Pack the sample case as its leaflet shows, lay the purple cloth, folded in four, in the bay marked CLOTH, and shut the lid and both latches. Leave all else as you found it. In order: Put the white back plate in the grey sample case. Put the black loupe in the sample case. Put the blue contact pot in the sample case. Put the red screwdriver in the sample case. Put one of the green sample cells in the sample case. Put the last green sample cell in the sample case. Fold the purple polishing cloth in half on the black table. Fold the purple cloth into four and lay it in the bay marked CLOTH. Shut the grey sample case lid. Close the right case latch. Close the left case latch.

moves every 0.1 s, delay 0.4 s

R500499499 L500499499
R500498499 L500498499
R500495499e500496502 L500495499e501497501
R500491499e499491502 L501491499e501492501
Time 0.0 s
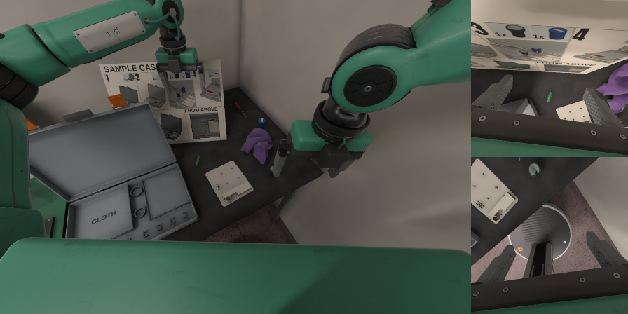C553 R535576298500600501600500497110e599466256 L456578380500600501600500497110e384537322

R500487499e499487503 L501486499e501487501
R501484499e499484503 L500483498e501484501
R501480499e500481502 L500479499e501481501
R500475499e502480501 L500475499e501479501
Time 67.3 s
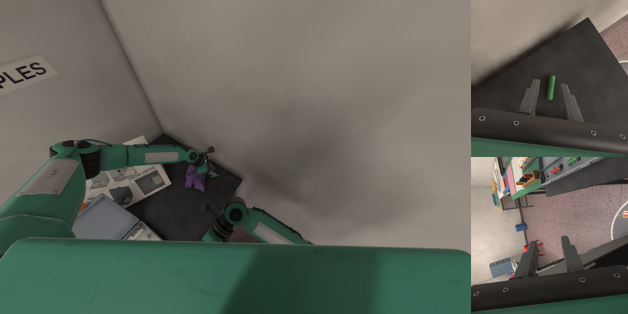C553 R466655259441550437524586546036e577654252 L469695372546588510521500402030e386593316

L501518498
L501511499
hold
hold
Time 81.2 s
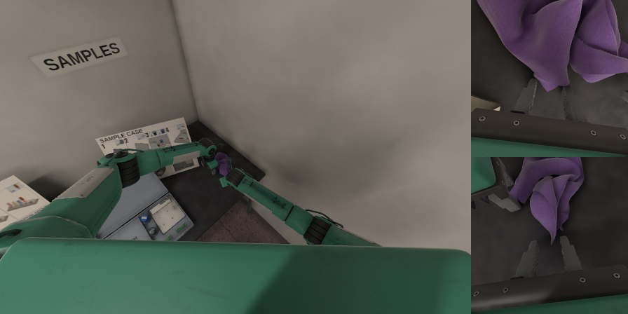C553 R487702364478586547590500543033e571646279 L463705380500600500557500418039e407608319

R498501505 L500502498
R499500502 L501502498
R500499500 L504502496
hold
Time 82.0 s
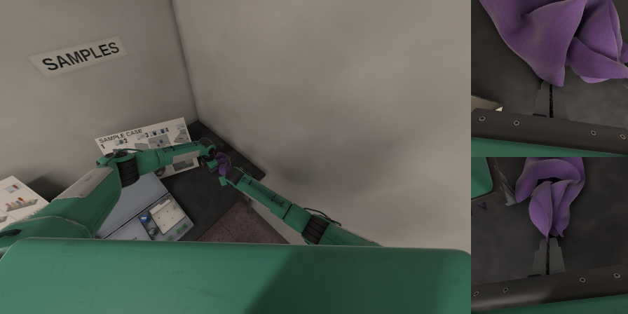C553 R486703365478586547590500543002e569645280 L463705380500600500557500418002e407608318

R501499500
hold
hold
hold
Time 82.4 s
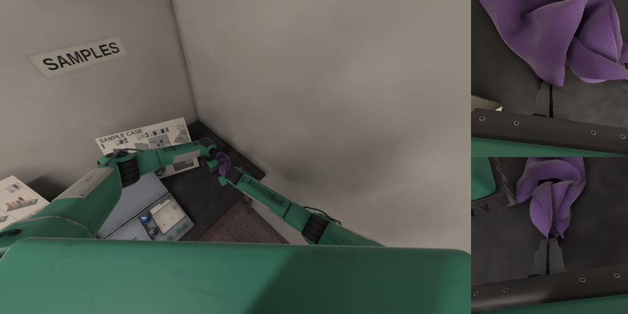C553 R486703366478586547590500543002e569645281 L463705380500600500557500418002e407608318

R501489499 L504492497
R501479499 L504482497500502500500
R501472496499499500500 L501473499500506501500
R501472492499497499500 L499472496499512502500
R501475488498496499500 L497475495498518503500
R501478486497495499500 L497479494498523504500
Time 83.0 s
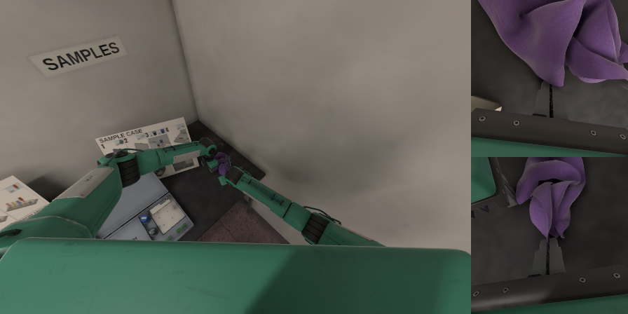C553 R486702366478586547590500543002e570645281 L464704379500600499557499418002e407608318

R501480485497494498500 L498481494498526505500e499485507
R501480485497494498500 L497481494499526505500e498484507
R501480485497494498500 L496480494499525505500e497485506
R501480485497494498500 L496481494499525505500e496486505
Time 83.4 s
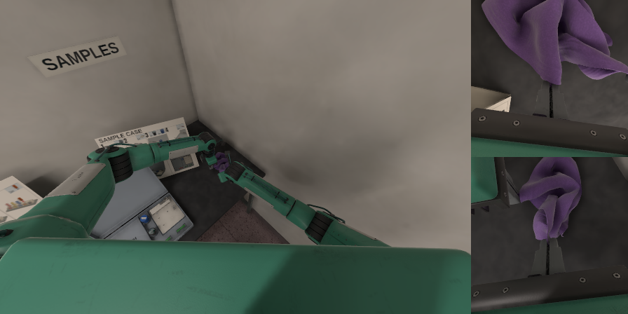C553 R486691363477587545589500546002e573644282 L463694379497600499543500410002e402602320

R501480485497494498500 L497481495500526505500e496486505
R501480485497495498500 L497481495500526504500e496487504
R501480485497495498500 L497481495501526505500e494485503
R501480485497494498500 L497480496502526505500e493483503
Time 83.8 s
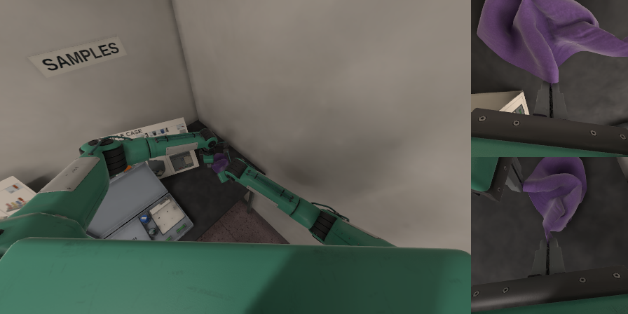C553 R486683357476589539584500554002e576642283 L462686376490599500507500400002e400596322

R500478483497494498500 L496479495502526504500
R499474482497494498500 L494475495502525504500
R498471479497495498500 L490472493502522503500
R496468477498496498500 L488469492502519503500
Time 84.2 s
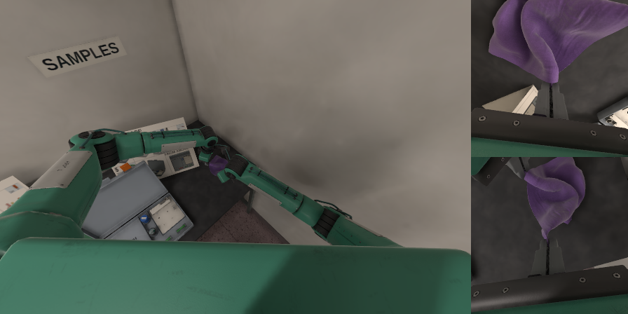C553 R486674351476591533580500560002e578641285 L460679375484599505470500405002e397590323

R494466476499497498500 L484467491501514502500
R493467477499498499500 L481466491501509501500
R492466477 L479466491
R491468478 L479467491
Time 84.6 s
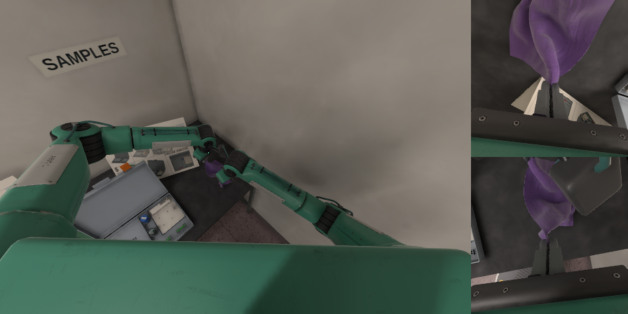C553 R486664344476593527575500566002e578639288 L458669373482597515438500421002e391582323

R492472481 L482472492e483481491
R494478485 L487478493e488486493
R498487491 L493487496
hold
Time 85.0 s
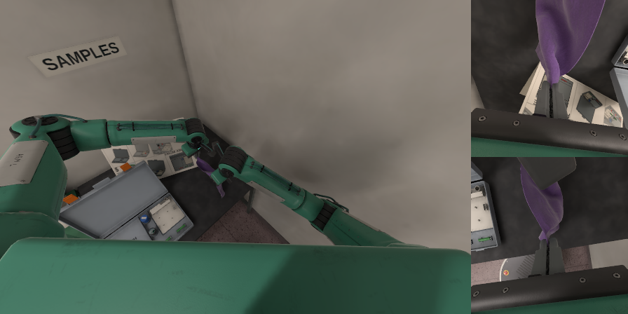C553 R483650335476594525573500568002e574638291 L450655369483597519427501431002e380573319

hold
R501500499500499500500
hold
hold
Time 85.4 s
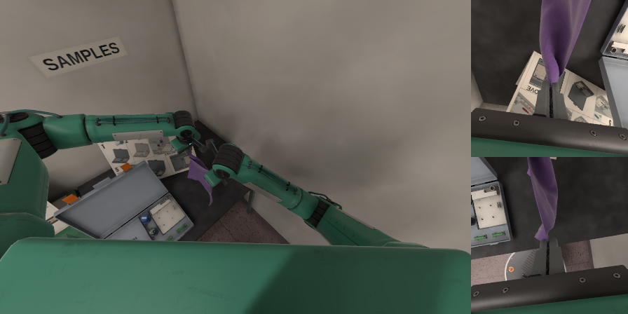C553 R480641329477594525573500568002e570637293 L444646367483597519428501431002e374568315

R501499499
hold
hold
hold
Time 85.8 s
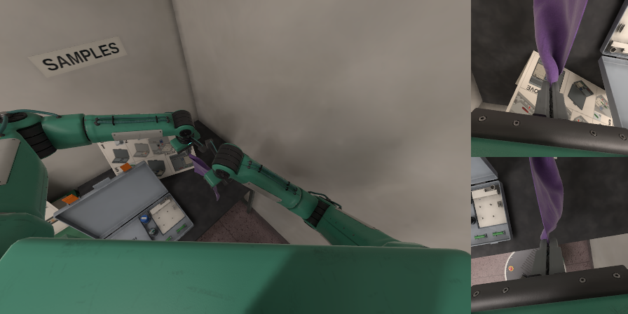C553 R480641329476594525572500569002e569637293 L444646367482597519428500431002e374568315

L501498498
R502503499 L502502499
R503511501 L503511501
R506520504 L506520503
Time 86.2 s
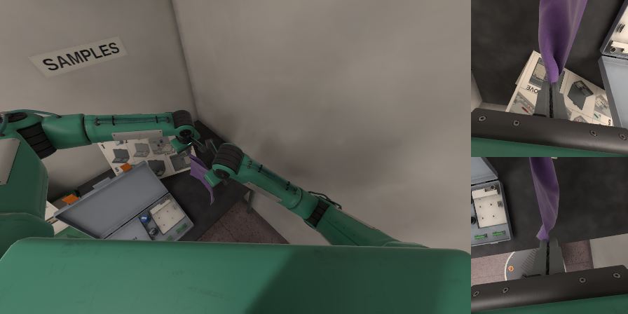C553 R480641329476594525572500569002e570637293 L444646367482597519428500431002e374568315

R509526507 L510526506
R514528511 L514528511
R519527515 L518527516
R522526518 L522525519
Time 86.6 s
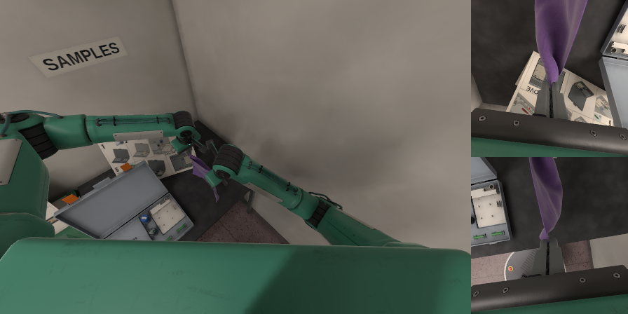C553 R480643329477594525572500569002e571638292 L444648367482597519428500431002e375569316

R523524520 L523524520
R523523520e521496498 L523522520
R523523520 L523523519e534513514
R522523519 L522522519
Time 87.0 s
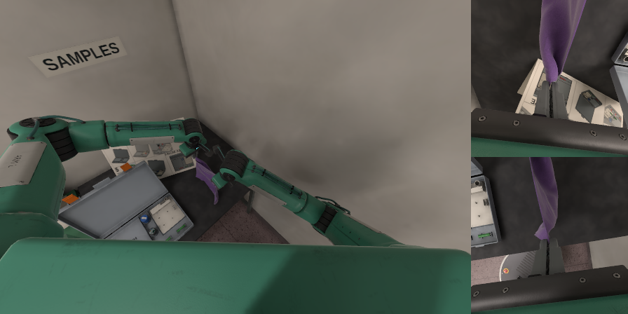C553 R485655334477594525572500569002e578639288 L449660372482597519428500431002e382575319

R521523519 L521522519
R520522517 L520522517
R519522516 L519522516
R519522517 L518522516
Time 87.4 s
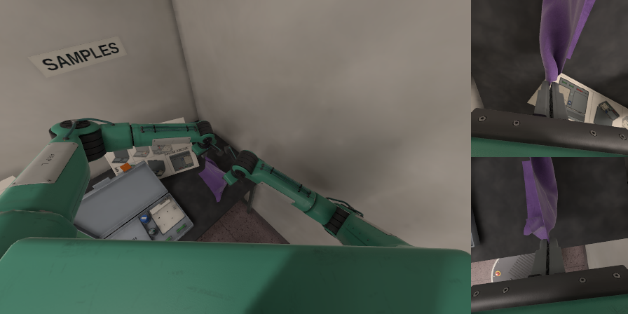C553 R494665343476594525572500569002e587638286 L458670381482597518428500431002e394582325

R518522516 L518521516
R516519514 L516519514
R513516511 L513515511
R508510508 L508510507
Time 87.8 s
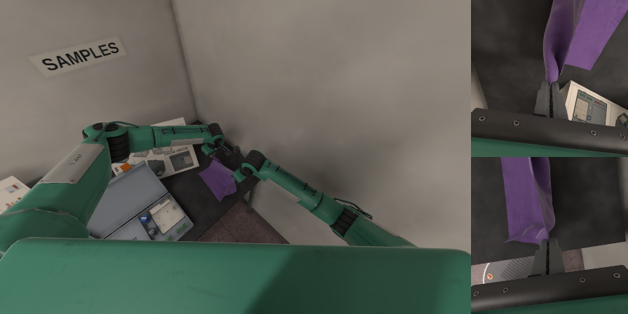C553 R503675351476594525572500569002e592637284 L467680388482597518428500431002e408588328

R503504503 L504504503
hold
hold
hold
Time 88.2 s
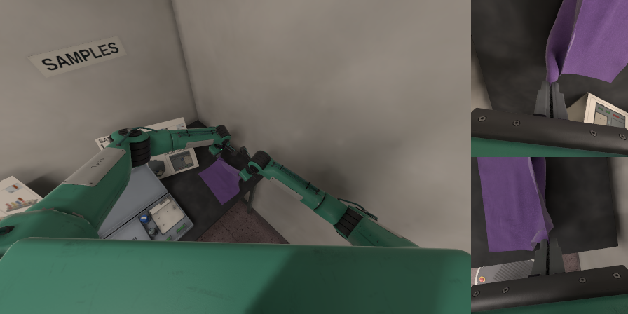C553 R510683357476594525573500569002e594637283 L473688395482597518428500431002e420594329

hold
hold
R499499499 L498499499
hold
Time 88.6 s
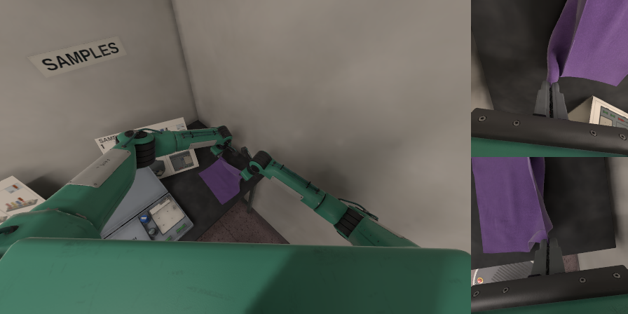C553 R511684358476594525573500569002e595637284 L475690396482597519428500431002e422595329

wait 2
R495497495500507500500 L495497495499493500500
R490496491500514500500 L489495491498484499500
R485496488500517500500 L485493488498479497500
R484496486500519500500 L483493486498477496500e486498499
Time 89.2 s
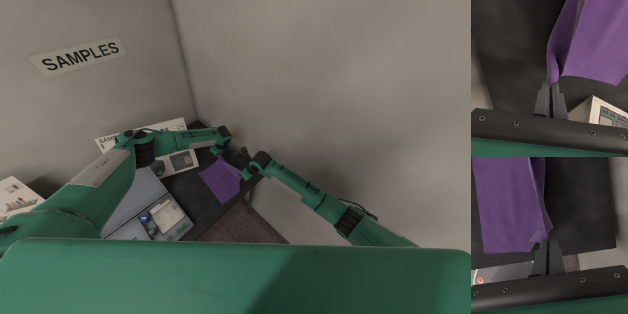C553 R510684358476594525573500569002e594637284 L474690396482597519428500431002e422595329

R481498484500519500500 L480496483498477497500
R478501481500518500500 L478498481498479497500
R476507479500513500500 L475504479499484498500
R474512477500508500500 L473508478499490499500
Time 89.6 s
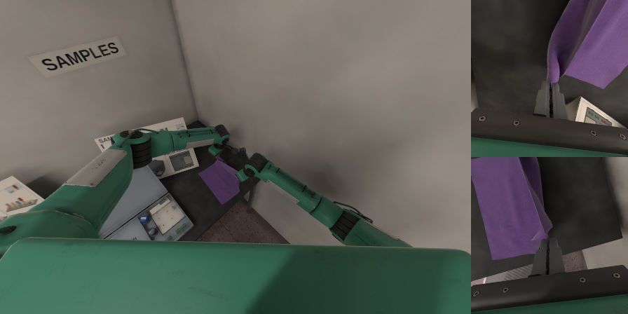C553 R507684355480594528583500556002e590640281 L470688393481597513442500419002e418595328

R475516477 L474512477
R477518478 L476513479
R481517482 L481514482500500500500
R485517485e490503495 L485514485
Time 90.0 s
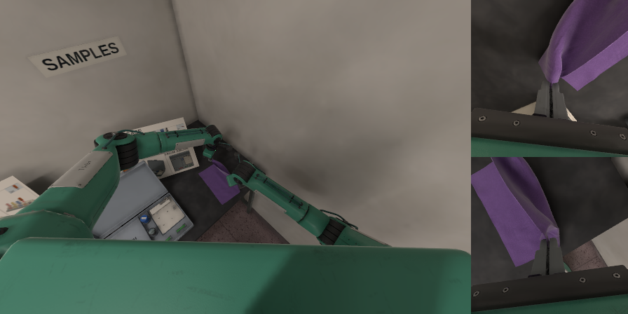C553 R498685348488594532594500535002e580645276 L461688386483598506468500405002e408595325

R487517487 L487513487
R488518487500501500500 L488514488
R489516488 L490514488
R491513490500500500522 L491511489500500500522
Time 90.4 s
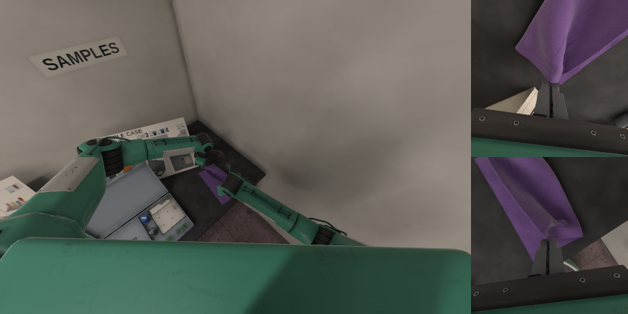C553 R488692340489594532595500532002e573649272 L452694378483598505471500404002e398597321

R495508494 L494506493
hold
hold
R501497499 L501497500
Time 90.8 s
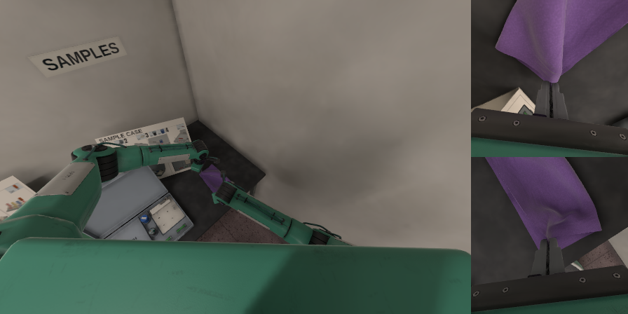C553 R483700334490594532595500531002e569650269 L446700373483598505471500404002e394599318

R502488497 L499488500
R503479495500501500516 L496478501500499500516e492487503
R504475495499506500500 L496474502500494499500e492486503
R506477498496512500500 L499476503499488498500
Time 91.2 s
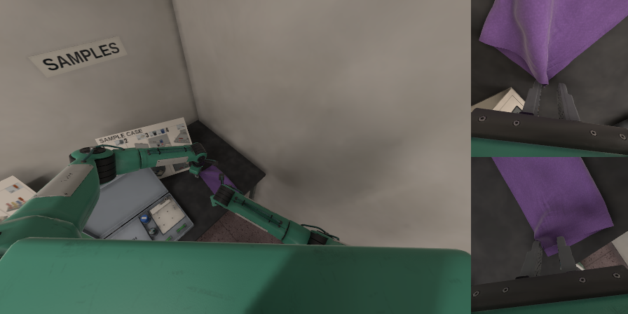C553 R482702333489594532595500532024e568651268 L445702372483598505471500404024e393600317

R508486503493520500500 L505485504499481497500
R510494507491527501500 L508493506498475497500
R510499509491530501500e477501499 L511499506498472496500
R509499509491531502500e478500500 L511499506499471495500
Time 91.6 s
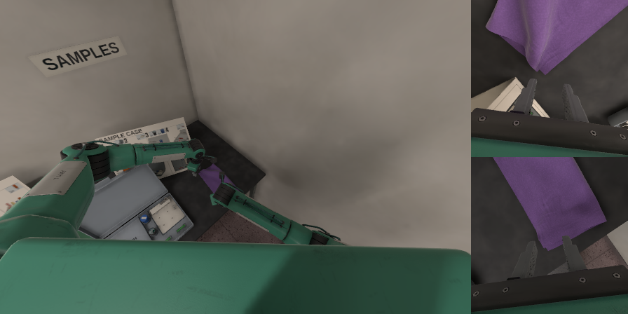C553 R482695332490594532596500529040e568651268 L443695372483599504475500403040e390596317

R509499509491531503500 L512499506500471495500
R509499508492530504500 L511499506500472495500
R508499509492530506500 L511499507500472495500
R507499509493529506500 L511499507501473495500e506504501
